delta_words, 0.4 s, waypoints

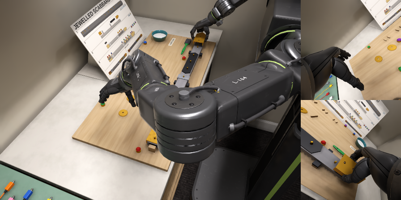R 235 670 1091, 0 100 -3, -93 1 36, 47, tips 13 9 104, 20 69 105, 5 69 105, -8 35 48, -18 34 43. L -117 560 548, 0 100 0, 93 0 -37, 81, tips 13 10 103, 18 -89 104, 3 -90 105, -11 -90 102, -24 -88 86. Base. Camera 744, -2 71 70, 100 3 0

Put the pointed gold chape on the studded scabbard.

R left 4 down 5 near 10 tipnear 1 close 15t501517497i499491499m500491498r500500500l500500500 L right 0 B500500500
